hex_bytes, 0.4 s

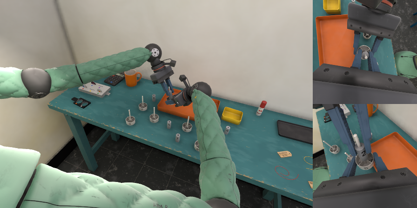R 81 608 735, -53 65 54, 68 -6 73, 48. L 70 563 741, 42 85 -33, -68 5 -73, 19. Camera 1541, 0 66 75, 100 0 0

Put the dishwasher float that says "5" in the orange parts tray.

800800800800800800A848027FE8057F58027FFB3B
